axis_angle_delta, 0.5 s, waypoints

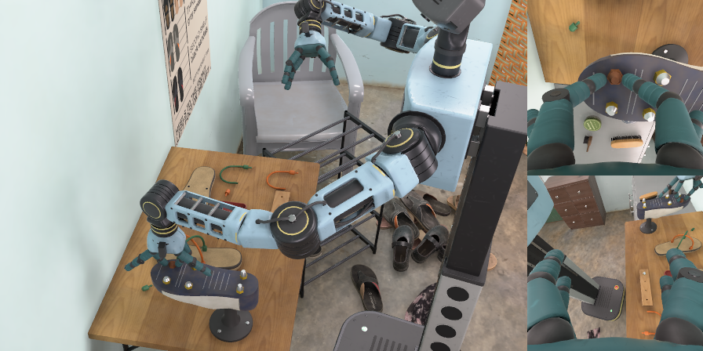R 389 -101 418, -30 80 -51, 95 24 -19, 112, tips 19 -66 131, 19 66 131, -19 66 131, -19 -66 131. L 547 436 182, 0 0 -100, -96 -29 0, 16, tips 18 15 132, 19 -17 131, -19 -94 113, -19 94 113. Base. Camera -13 1266 1341, 27 -70 -66, -93 -37 0

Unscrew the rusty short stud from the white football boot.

right position: 0.0 0.0 0.0
left position: 0.0 0.0 0.0; rotation: 0.08 -0.51 0.86 0.1; gripper: 0.0; thumb: 0.0 -1.2 -0.2; index: 0.0 0.9 -0.2; middle: 0.0 0.0 0.0; ring: 0.0 0.0 0.0
base: 0.0 0.0 0.0
